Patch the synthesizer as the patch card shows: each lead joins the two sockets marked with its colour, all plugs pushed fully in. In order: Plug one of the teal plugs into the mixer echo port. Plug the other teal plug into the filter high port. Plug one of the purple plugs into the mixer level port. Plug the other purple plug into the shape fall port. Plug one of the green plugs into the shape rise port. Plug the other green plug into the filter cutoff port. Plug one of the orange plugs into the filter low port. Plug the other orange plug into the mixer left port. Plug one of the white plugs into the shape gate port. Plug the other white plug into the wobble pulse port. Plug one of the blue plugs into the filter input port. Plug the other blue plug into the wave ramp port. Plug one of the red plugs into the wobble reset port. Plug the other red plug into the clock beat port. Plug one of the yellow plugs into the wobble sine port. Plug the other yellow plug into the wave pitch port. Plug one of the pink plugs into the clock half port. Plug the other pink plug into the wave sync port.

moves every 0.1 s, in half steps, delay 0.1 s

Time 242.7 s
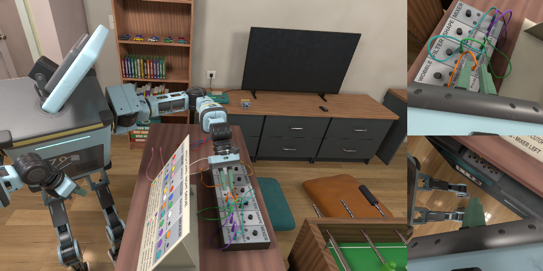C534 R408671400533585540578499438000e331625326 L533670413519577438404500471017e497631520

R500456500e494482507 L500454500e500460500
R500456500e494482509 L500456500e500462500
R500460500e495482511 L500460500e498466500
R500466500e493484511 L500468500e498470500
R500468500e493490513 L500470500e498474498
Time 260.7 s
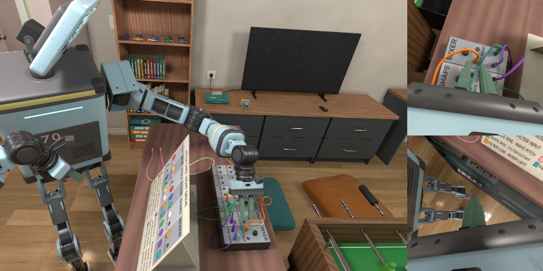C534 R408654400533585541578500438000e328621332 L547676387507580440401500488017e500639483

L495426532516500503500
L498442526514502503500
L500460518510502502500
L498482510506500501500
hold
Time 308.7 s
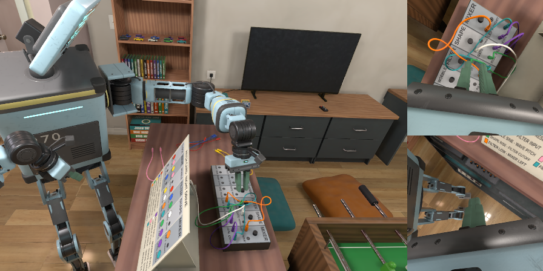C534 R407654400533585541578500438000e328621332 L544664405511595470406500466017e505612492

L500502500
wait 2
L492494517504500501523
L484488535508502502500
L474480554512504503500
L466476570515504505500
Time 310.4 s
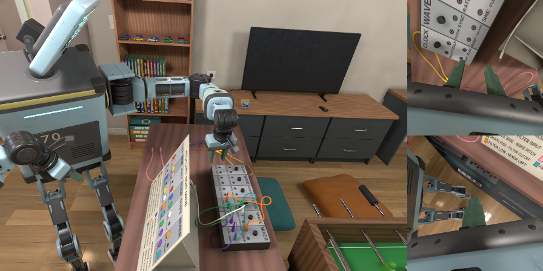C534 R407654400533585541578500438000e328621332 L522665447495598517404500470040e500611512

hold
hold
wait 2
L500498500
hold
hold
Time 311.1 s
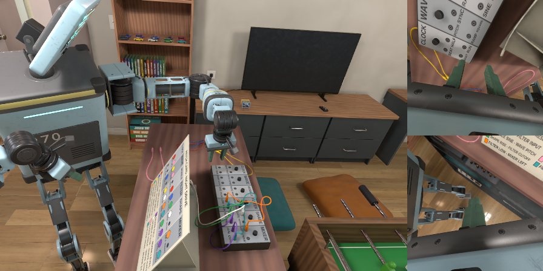C534 R408654400533585541578500438000e328621332 L522665448494598519404500470040e500611511

hold
L494504501506490501496
L488512499511482505500e506496481
L482520496519474508500
L479522495522464511500
L473528494526460514500
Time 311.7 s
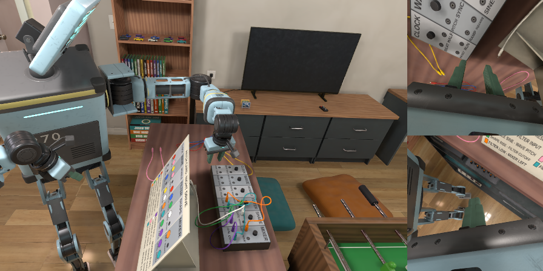C534 R407654400533585541578500438000e328621332 L519667448488596526409500459036e502611507

L469528493525458516500
L463534492522458519500
L459542493520460521500
L452550493516464518500
L450554493513468515500
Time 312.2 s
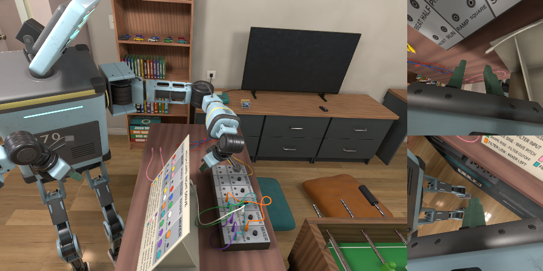C534 R407654400533585541578500438000e328621332 L509678446458583537435500424036e504617496

L454552494509474514500e500516492
L460546495506480511500
L470536497505486507500
L478526499503490505500
L488514497
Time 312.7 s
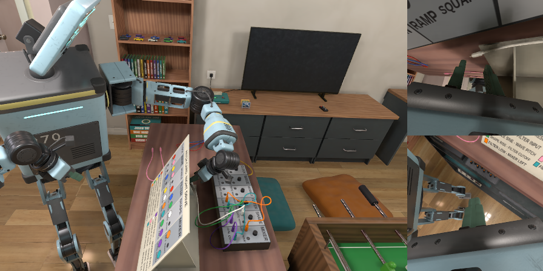C534 R408654400533585541578500438000e328621332 L498690445443575533450500413036e504621494

hold
hold
hold
L500500500500500500497
L496504499
L496508499
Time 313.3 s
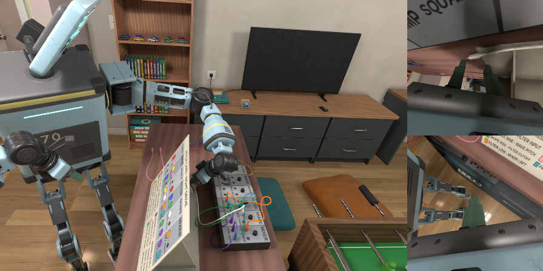C534 R407654400533585541578500438000e328621332 L497692445441574532452500412032e504622494

L498510498
L500510498
L500510500
L500510502
L500510500
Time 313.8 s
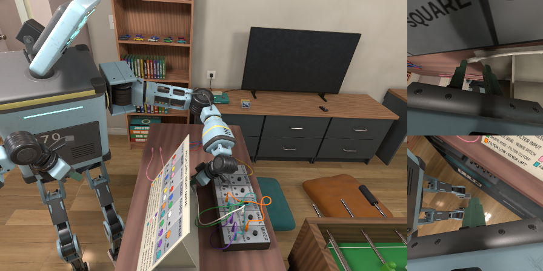C534 R408654400533585541578500438000e328621332 L496694444441574532452500412033e504623493

L500508500
L500504500
hold
L500500500498498500467
hold
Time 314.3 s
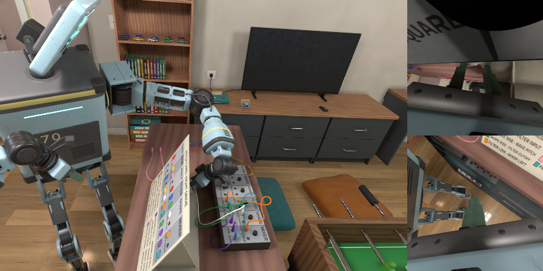C534 R407654400533585541578500438000e328621332 L496696444441574532452500412031e503623493

L500500500500500500500
hold
hold
hold
L501500504500504502500
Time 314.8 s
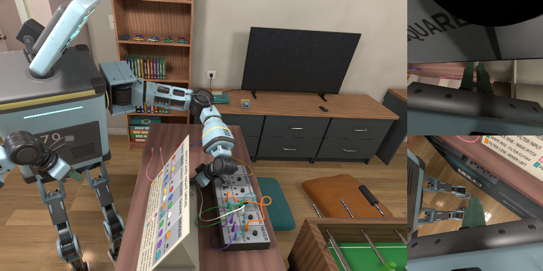C534 R407654400533585541578500438000e328621332 L496696444441575532453500412008e503623493

L501500513500506502500
L503502521500510500500
L504500528500514500500
L504500528502514500500
L505500526500512500500
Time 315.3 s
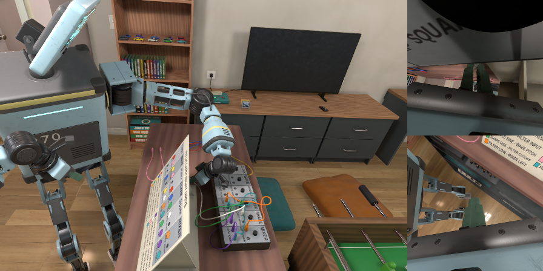C534 R407654400533585541578500438000e328621332 L497696448443574536446499416008e503623495

L504500519500510500500
L503500515500508500510
L500500508500504500505
hold
hold
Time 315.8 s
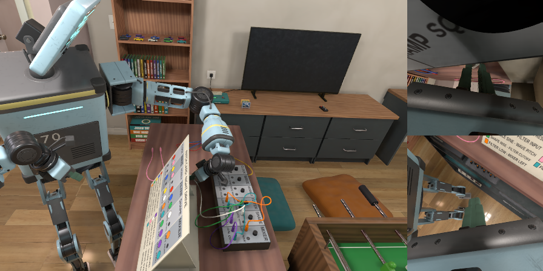C534 R407654400533585541578500438000e328621332 L498696453446574540439499420013e503622497

hold
hold
L500502500
L497504503
L497504505502500498500
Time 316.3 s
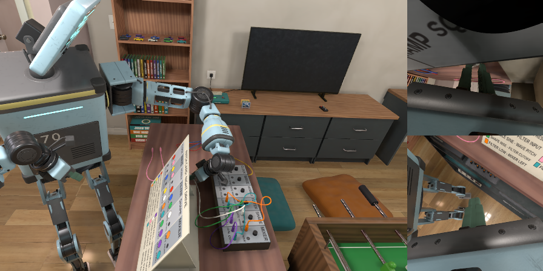C534 R407654400533585541578500438000e328621332 L498696453446574540440499420013e503622498

L499506504
L500510500
L500510500
L500500500
hold
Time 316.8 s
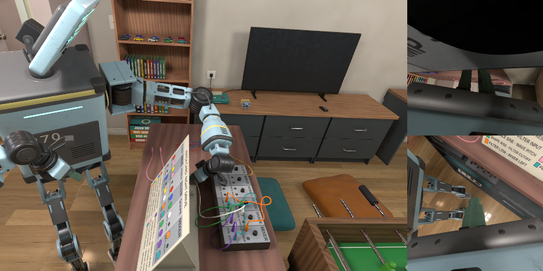C534 R407654400533585541578500438000e328621332 L497697454447574541439500420013e503623497

hold
hold
hold
hold
L502500500500500500493
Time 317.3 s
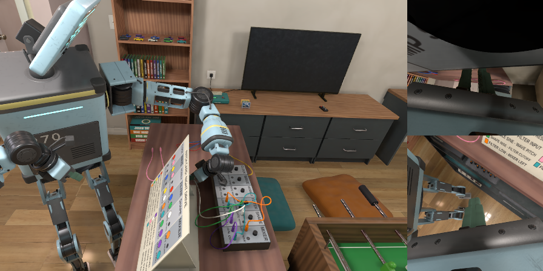C534 R407654400533585541578500438000e328621332 L497697454447574541439501420013e503623498

L502500500500500500493
L500500500500500500495
L498500500500500500495
hold
L500500500
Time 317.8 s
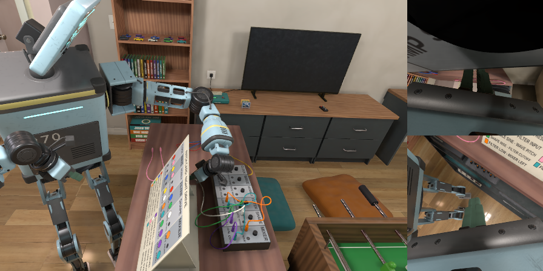C534 R408654400533585541578500438000e328621332 L497697454447574541439501420009e503623498

hold
hold
L512488503497502497500
L523474507493506494500
L535458510489510487500
L545446508484514482500
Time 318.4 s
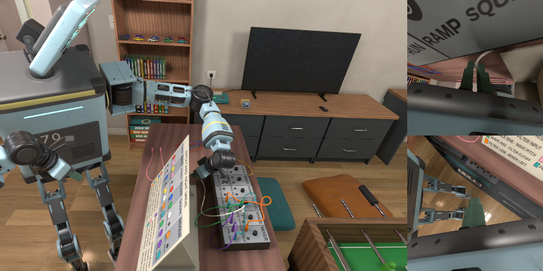C534 R408654400533585541578500438000e328621332 L501693455451577540437500422009e503621500

L553438502477518474500
L556436496470522469500
L554438489464526467500
L549442480462528467500
L544446475458530468500
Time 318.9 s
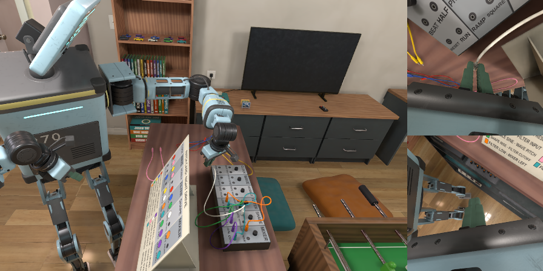C534 R407654400533585541578500438000e328621332 L515676454481596522422499437009e500614512

L539452470455530472500
L537456463455528474500
L532460456454528475500
L526468446451530479500
L519478434451530481500
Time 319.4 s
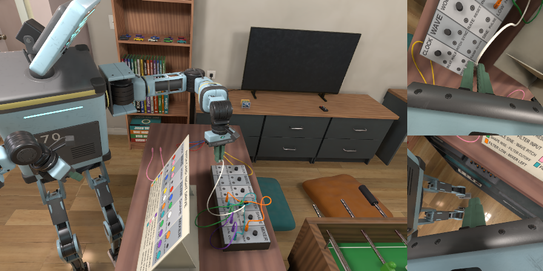C534 R407654400533585541578500438000e328621332 L526663443507598481408500462009e494610525

L513490425448528484500
L508504418448526486500
L511524425450510487500
L513542439451494489500
L514556466464486494500
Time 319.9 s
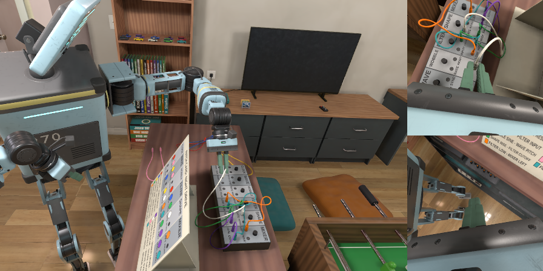C534 R408654400533585541578500438000e328621332 L529664423514576437402501479009e492610529

L515562489480484498500
L513556497
L508542500498496500500
L504522501
hold
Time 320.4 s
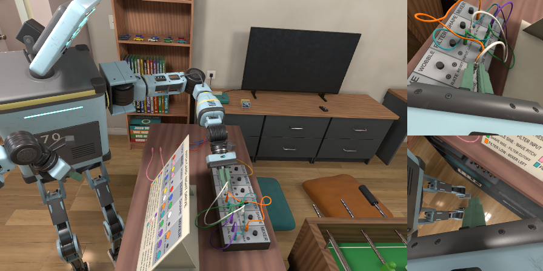C534 R408654400533585541578500438000e328621332 L532677421521567429404500471009e493612527

hold
hold
L500504500498500500500
L498508502
L500510502498500500500
L500510500
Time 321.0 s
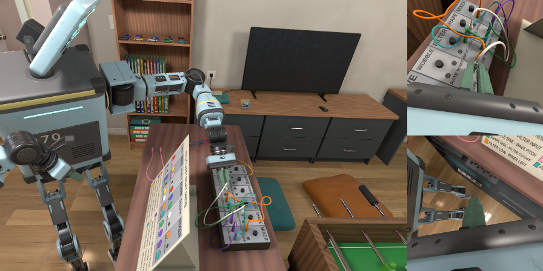C534 R408654400533585541578500438000e328621332 L532679421522566428404500471009e493612527

L500512500
L500512500
L500516500
L500516500
L500520500
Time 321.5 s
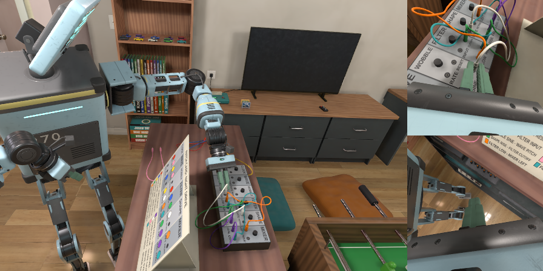C534 R407654400533585541578500438000e328621332 L532681421522565427404500471009e493613526

L500522500
L502500500500500500500
L502500500504500501500
hold
L500502500500500500500
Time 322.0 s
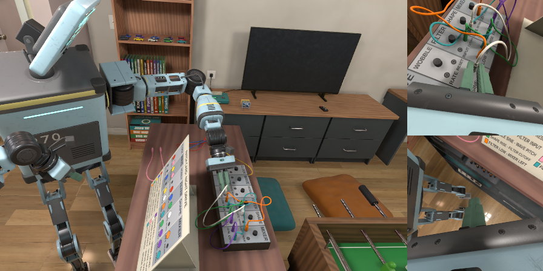C534 R408654400533585541578500438000e328621332 L532681421522565427404500471009e494613526

hold
hold
L500504502502500500500
L500506502
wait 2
L502514502
L502522502503500503500
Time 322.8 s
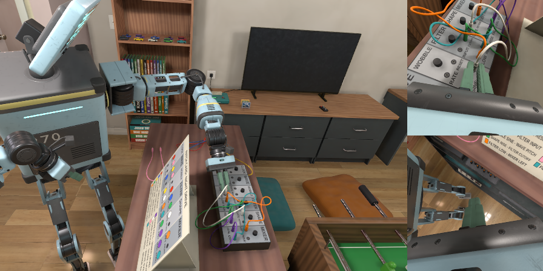C534 R407654400533585541578500438000e328621332 L532681421522565427404500471009e494613526

L501528504
L501534504508500502500
L501534506
L501534506
hold
